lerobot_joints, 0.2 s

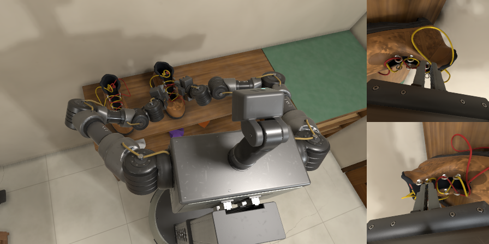R joints 66 14 -95 101 -23 -61 17, 582 58 166, 72 38 -57, -54 -20 -82, 4. L joints 65 38 -115 117 36 -60 4, 565 137 154, 84 -27 -47, 54 32 78, 12. Torso joints 841. Base. Camera -100 242 1196, 41 -16 -90, -16 -98 10
{"right_j1.pos": 66.2, "right_j2.pos": 13.9, "right_j3.pos": -94.5, "right_j4.pos": 101.1, "right_j5.pos": -22.8, "right_j6.pos": -61.3, "right_j7.pos": 17.4, "right_grip.pos": 4, "left_j1.pos": 64.5, "left_j2.pos": 37.9, "left_j3.pos": -115.4, "left_j4.pos": 117.0, "left_j5.pos": 35.8, "left_j6.pos": -60.4, "left_j7.pos": 4.0, "left_grip.pos": 11, "t1.pos": 840.8, "forward.pos": 0.0, "left.pos": 0.0, "turn_left.pos": 0.0}

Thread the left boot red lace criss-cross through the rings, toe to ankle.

{"right_j1.pos": 66.8, "right_j2.pos": 17.1, "right_j3.pos": -91.9, "right_j4.pos": 101.8, "right_j5.pos": -25.4, "right_j6.pos": -50.9, "right_j7.pos": 18.3, "right_grip.pos": 0, "left_j1.pos": 67.3, "left_j2.pos": 38.9, "left_j3.pos": -115.5, "left_j4.pos": 120.0, "left_j5.pos": 29.4, "left_j6.pos": -60.4, "left_j7.pos": 9.1, "left_grip.pos": 16, "t1.pos": 841.3, "forward.pos": 0.0, "left.pos": 0.0, "turn_left.pos": 0.0}
